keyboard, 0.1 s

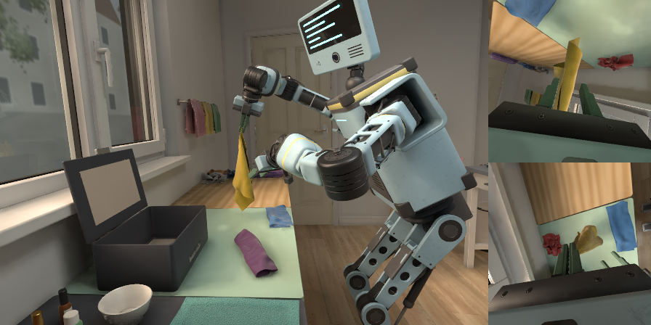R -9 27 1178, -29 91 31, 93 34 -11, 2. L 37 197 1077, -47 52 72, -84 0 -55, 40. Base. Camera 389, -1 14 99, 100 5 0

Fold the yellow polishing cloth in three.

R> x2 L> d4 r2 s7 q1 z5
